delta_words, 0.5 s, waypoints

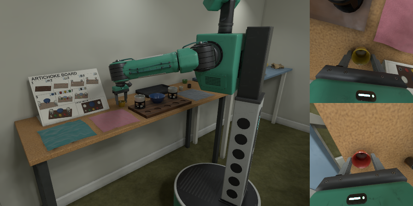R 495 488 1854, 1 100 0, -85 1 -53, 60. L -241 488 1335, 0 100 0, -74 0 -67, 61. Base. Camera 523, 0 35 94, 100 1 0

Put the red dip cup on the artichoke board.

R right 0 close 6 L right 0 tipaway 0 close 6 B500500500
